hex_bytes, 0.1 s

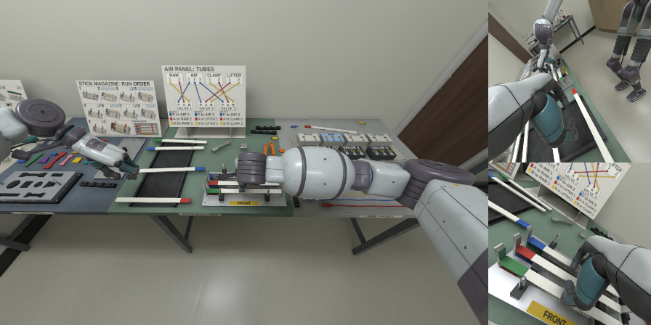R -10 564 399, -3 100 -1, -2 1 100, 16, tips 25 32 134, 26 82 136, 9 56 79. L -418 463 346, 0 100 0, -100 0 5, 11, tips 24 -36 133, 26 -81 136, 9 -54 93. Base. Head 0 48. Camera 1436, 0 74 67, 100 0 0

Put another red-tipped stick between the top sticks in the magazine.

7F18297457FF8017C6E507F98277FC8047E67F18007F383A800800800800800800E7B800800800800800800800800800800800800800800
